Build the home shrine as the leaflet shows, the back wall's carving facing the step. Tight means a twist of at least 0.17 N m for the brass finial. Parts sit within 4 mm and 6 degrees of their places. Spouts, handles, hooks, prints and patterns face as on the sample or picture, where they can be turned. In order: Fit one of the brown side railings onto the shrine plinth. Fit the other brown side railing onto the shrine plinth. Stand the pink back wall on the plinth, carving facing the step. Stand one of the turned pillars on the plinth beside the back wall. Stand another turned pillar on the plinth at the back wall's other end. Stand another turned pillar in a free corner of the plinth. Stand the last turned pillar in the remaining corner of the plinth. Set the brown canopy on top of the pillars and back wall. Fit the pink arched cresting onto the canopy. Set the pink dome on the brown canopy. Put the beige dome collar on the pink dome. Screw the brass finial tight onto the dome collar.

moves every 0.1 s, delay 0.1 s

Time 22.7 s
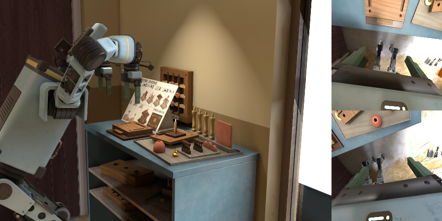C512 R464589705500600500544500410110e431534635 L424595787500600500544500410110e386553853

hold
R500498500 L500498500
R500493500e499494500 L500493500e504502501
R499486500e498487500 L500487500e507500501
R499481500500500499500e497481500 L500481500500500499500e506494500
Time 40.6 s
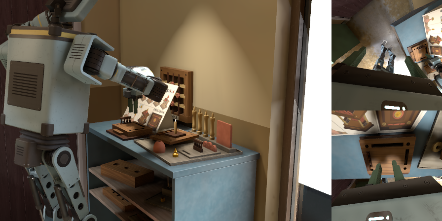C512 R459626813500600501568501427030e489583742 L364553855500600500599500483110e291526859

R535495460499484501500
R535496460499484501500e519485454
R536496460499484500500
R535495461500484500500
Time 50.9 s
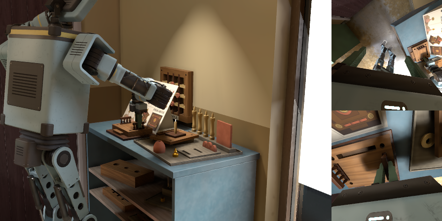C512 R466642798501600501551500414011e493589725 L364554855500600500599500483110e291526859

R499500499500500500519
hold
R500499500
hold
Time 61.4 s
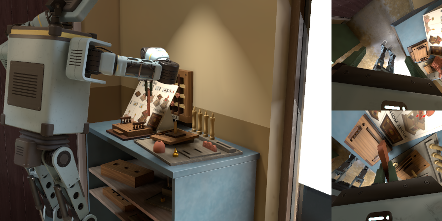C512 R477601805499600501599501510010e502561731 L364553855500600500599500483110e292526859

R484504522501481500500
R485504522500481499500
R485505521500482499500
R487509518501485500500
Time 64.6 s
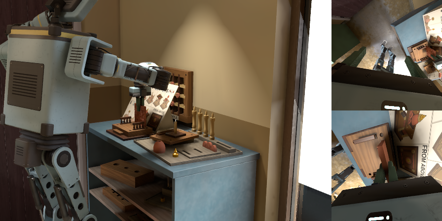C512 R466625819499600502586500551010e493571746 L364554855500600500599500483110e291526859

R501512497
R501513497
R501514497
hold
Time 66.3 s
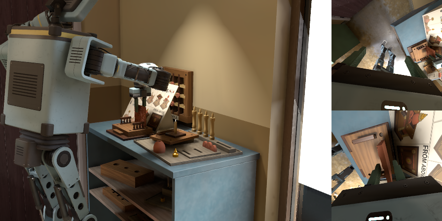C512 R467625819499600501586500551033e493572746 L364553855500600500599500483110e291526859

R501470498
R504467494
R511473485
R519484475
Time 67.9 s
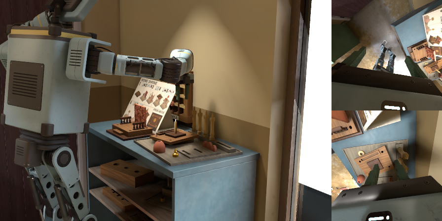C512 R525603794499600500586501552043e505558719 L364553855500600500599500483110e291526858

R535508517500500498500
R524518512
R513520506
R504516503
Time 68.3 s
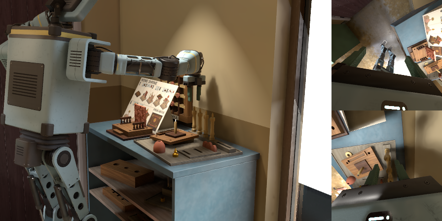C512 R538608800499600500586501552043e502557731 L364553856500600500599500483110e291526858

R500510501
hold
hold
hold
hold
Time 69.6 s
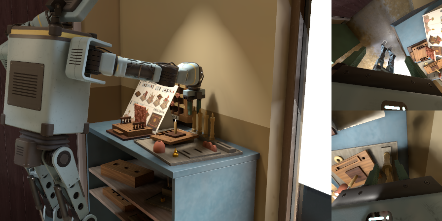C512 R538625799500600500586500551043e501565732 L364553855500600500599500483110e291526859

hold
R500500500500500500460
R500500500500500500460
R500500500500500500462
hold
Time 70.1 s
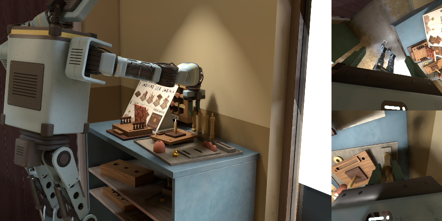C512 R538626799500600500586500551025e501565732 L364553855500600500599500483110e291526859

hold
hold
R500491500
R500480500
R495471499
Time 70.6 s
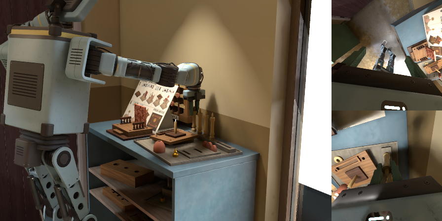C512 R538626799500600500586500551023e501564732 L364553855500600500599500483110e291526859

R488469498
R478472497
R467477496
R457480495
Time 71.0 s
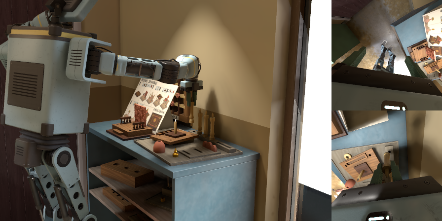C512 R533612799500600500586500552023e503560727 L364553855500600500599500483110e291526859

R451480495e504494485
R450479498e502492492
R449477502500500502500
R450477506
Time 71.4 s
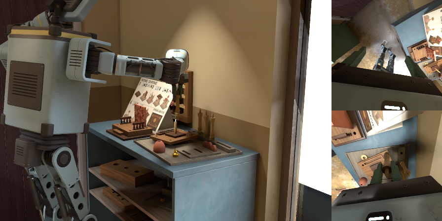C512 R513603797501600500586499552023e504558721 L364553855500600500599500483110e291526859

R451477509499500501500
R453476513e496490522
R454476517e495481525
R455478523e492479531
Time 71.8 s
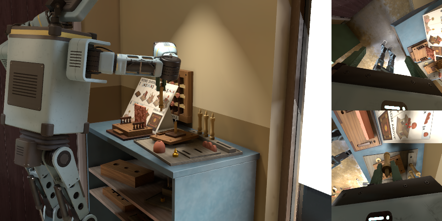C512 R492592801500600500586500551023e504555727 L364553855500600500599500483110e291526858

R458482528e489478535
R462489534e484482540
R465494540e479490543
R468496544e475494545
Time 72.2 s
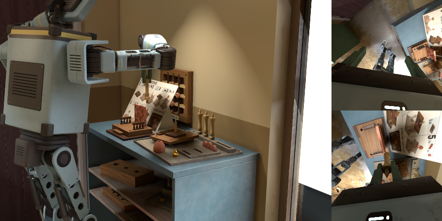C512 R474585813500600499586500552023e499546742 L364553855500600500599500483110e291526859

R471497545e472495543
R474499542e471496539
R478502537501500499500e472497531
R485515525
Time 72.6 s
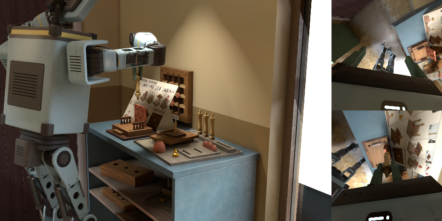C512 R461583832499600499586501552023e487543761 L364553856500600500599500483110e291526859

R492529511501500500500
R498543500
R501549495
R501549494
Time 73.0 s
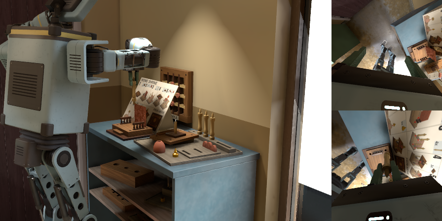C512 R456595839500600500586500551023e482549766 L364554855500600500599500483110e291526859

R500543494
R500530496e502513496
R500517498
R500507499
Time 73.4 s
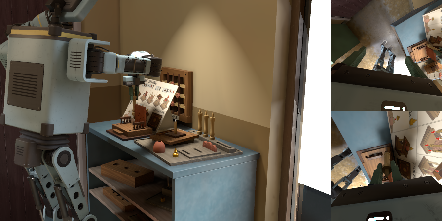C512 R457613836500600500586500551023e483559764 L364553855500600500599500483110e291526859

hold
hold
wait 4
R500501499
R499503498500500501500
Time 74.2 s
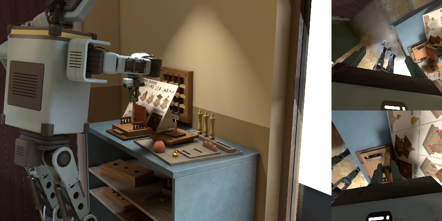C512 R457615836500600500586500551023e483559764 L364553855500600500599500483110e291526859

R498505498
R498505499
R499505499
R500506500
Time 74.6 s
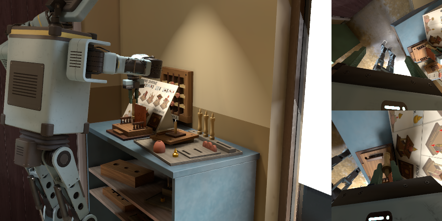C512 R456617836499600500586501551023e484561763 L364553855500600500599500483110e291526859

R500506500
R500505500
R500508499
R500510499
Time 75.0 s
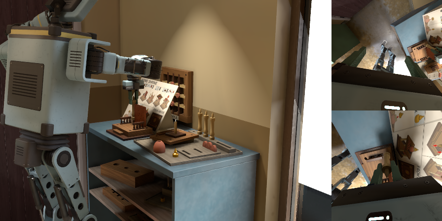C512 R456618835499600500586501551023e483561763 L364553855500600500599500483110e291526858

R501511499
R501513499
R501515499
R501516499
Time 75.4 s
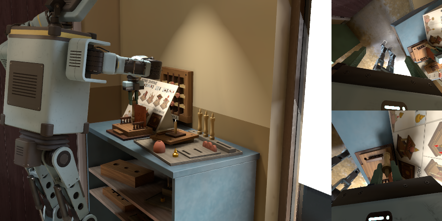C512 R456619835499600500586501551023e483562763 L364553855500600500599500483110e291526859

R501518498
R501519498
R501519498
R501518498
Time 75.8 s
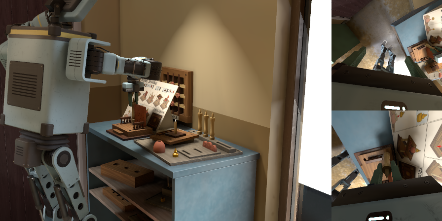C512 R456621835499600501586500551023e483563763 L364554855500600500599500483110e291526859

R501517498
hold
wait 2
R501508499
R501503500
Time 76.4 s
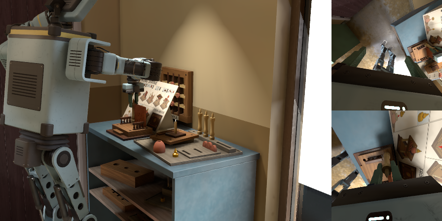C512 R456622835499600501586500551023e483564763 L364554855500600500599500483110e291526859

R501501500
R500501500499500500520
hold
hold
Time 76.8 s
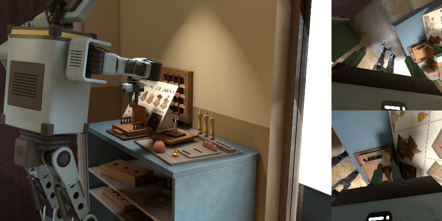C512 R456622836499600500586501551023e483564763 L364553855500600500599500483110e291526859

hold
hold
hold
hold
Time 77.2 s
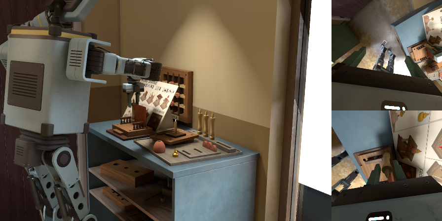C512 R456622835499600500586501551043e483564763 L364553855500600500599500483110e291526859

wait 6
R500502500
hold
hold
hold
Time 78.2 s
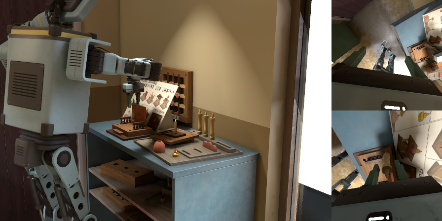C512 R456622835499600500586501551043e483564763 L364553855500600500599500483110e291526859

R500490500
R500479500
R501468500e504481500
R502464497e505479499
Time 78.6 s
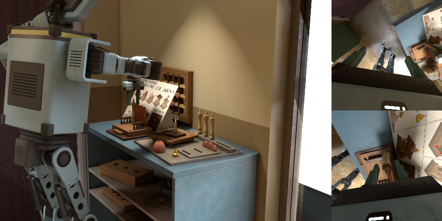C512 R456618836499600500586501551043e483562763 L364553855500600500599500483110e291526859

R508467490
R516478481
R525489471
R531496465
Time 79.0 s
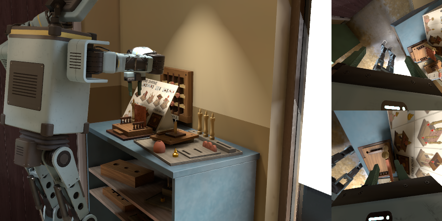C512 R458605833499600500586501552043e488555759 L364553855500600500599500483110e291526859

R536500462
R539500462e523498457
R541499463e520496457
R542499466e516497459
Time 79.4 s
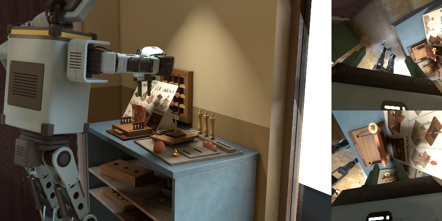C512 R472603817499600500586500551043e499555742 L364553855500600500599500483110e291526859

R544500469e512498462
R547500472
R549499474
R549500477
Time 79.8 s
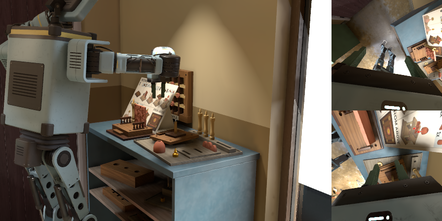C512 R494603801499600500586500552043e504553725 L364553855500600500599500483110e291526858

R550499480
R552500483
R554499486500500499500
R554499489e501495499
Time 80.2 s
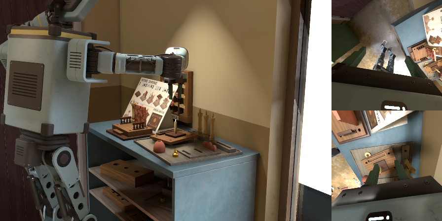C512 R516603792499600500586501552043e506553716 L364553855500600500599500483110e291526858

R551499491e500494505
R547501493
R536510496
R525521497
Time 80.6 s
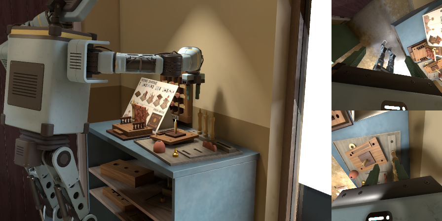C512 R538602787499600500586501552043e505552717 L364553855500600500599500483110e291526858

R512522499
R504515500500500499500
R500508500
hold
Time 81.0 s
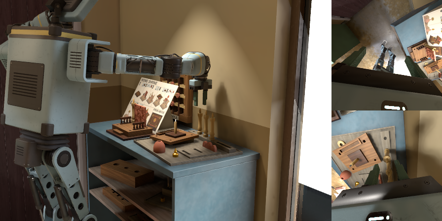C512 R544611786499600500586501552043e505555720 L364553855500600500599500483110e291526859

hold
hold
hold
R500509501500499499500
R500519501
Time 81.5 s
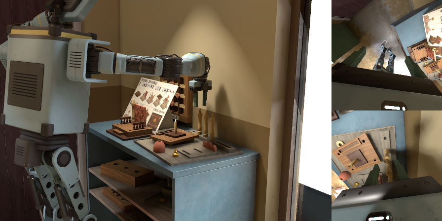C512 R544611786499600500586500552043e505555720 L364553855500600500599500483110e291526858

R500526500
R500527500
R500523500
R500517500
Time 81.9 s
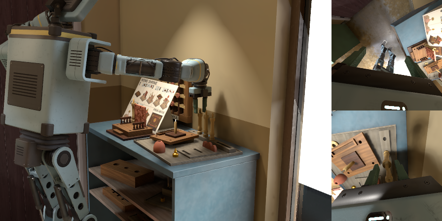C512 R544620786500600500585500552043e504559721 L364553855500600500599500483110e291526859

R500509500
hold
hold
R500500500500500500460
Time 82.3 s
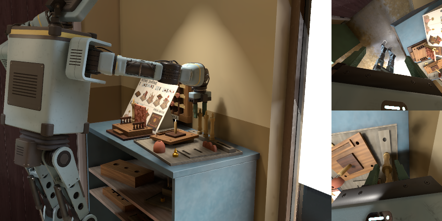C512 R544626787500600500585500552043e504561721 L364553855500600500599500483110e291526858

R500500500500500500460
R500500500500500500461
hold
hold
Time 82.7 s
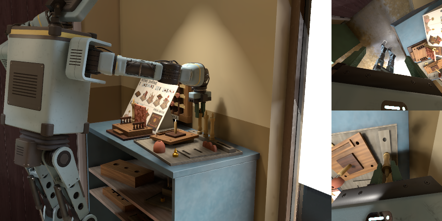C512 R544626787500600500585500552023e504561721 L364553855500600500599500483110e291526858

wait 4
R500499500
hold
hold
hold
R500491500
R499481500
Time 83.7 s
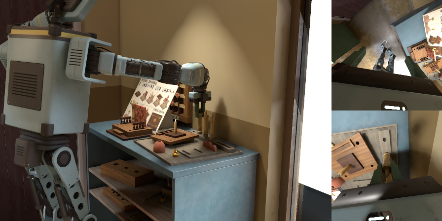C512 R544625786500600500585500552023e504561721 L364553855500600500599500483110e291526858

R494473499e503485493
R487472499
R475479499
R463488498
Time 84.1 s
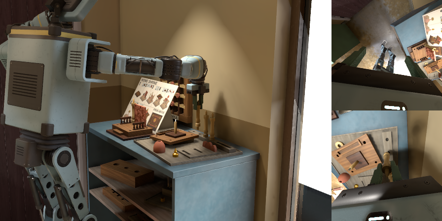C512 R540614786501600500585499552023e505556718 L364553855500600500599500483110e291526858

R454492499500500501500
R450493500
R448494504
R447494508e501498501
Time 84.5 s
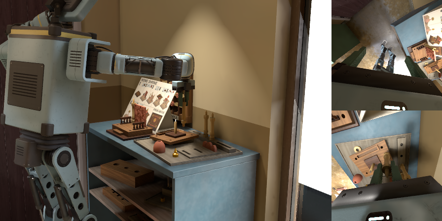C512 R521610786501600500585499552023e506555711 L364553855500600500599500483110e291526858

R448495512e500498509
R449495515e499500516
R451494518500500501500e498500522
R452497519e497502527
